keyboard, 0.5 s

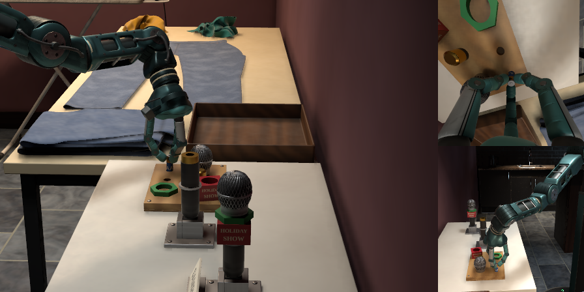R -104 550 1502, 0 100 0, -58 0 81, 11, tips 0 -14 152, 12 7 153, -12 7 153. Base. Camera 605, 0 33 94, 100 -1 0

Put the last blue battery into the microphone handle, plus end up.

> d4 r26 s15 x11 thumb 0 9 -4 index -10 -6 -7 middle 11 -7 -8
